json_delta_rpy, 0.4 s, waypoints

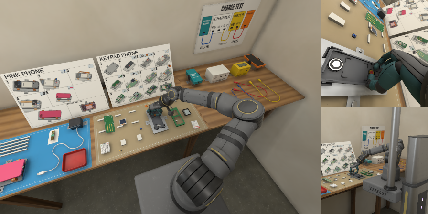R 478 5 12, 0 0 -100, 50 87 0, 7, tips 15 25 91, 15 53 92, 5 37 61. Base. Camera 11 133 692, 59 -21 -78, -33 -94 0

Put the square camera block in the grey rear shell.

{"arm": {"position": {"x": 4.4, "y": -2.5, "z": 12.8}, "thumb": {"thumb_x": 0.1, "thumb_y": -0.6, "thumb_z": 0.1}, "index": {"index_x": 0.0, "index_y": 0.1, "index_z": 0.0}, "middle": {"middle_x": 0.0, "middle_y": -0.1, "middle_z": 1.5}}}
